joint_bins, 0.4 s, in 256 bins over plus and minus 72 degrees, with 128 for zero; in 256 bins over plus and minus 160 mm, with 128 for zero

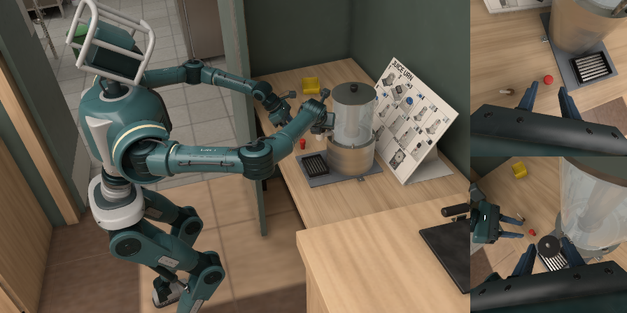R joints 94 39 -98 75 -70 46 -23, 643 -148 193, 41 52 -75, 78 -63 -2, 51. L joints 76 18 -88 71 69 -51 17, 627 8 81, 43 -36 -83, -64 -77 0, 40. Torso joints 348. Base. Camera 6 -1206 1080, 22 75 -63, 92 -37 -12

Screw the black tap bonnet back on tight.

128 128 128 128 128 128 128 25 128 128 128 128 128 128 128 94 128 128 128 128
